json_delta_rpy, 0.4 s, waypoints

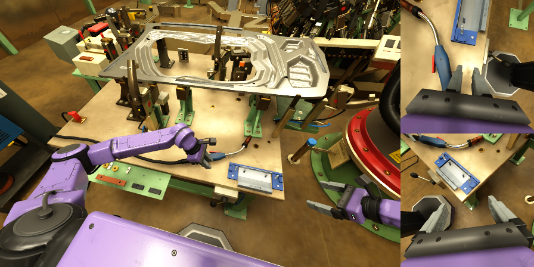R 376 -356 135, 37 53 -76, 82 -57 0, 94. L 430 56 78, 2 -51 -86, -100 0 -2, 25. Base. Head 14 53. Camera 122 18 706, 58 15 -80, 24 -97 0

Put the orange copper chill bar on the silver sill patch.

{"right": {"position": {"x": -0.1, "y": -0.1, "z": 0.1}, "rotation": {"roll": -0.1, "pitch": 0.0, "yaw": 0.0}}, "left": {"position": {"x": -38.0, "y": 114.5, "z": 1.8}, "rotation": {"roll": -1.8, "pitch": 0.4, "yaw": 0.1}, "grip": 0.31}}
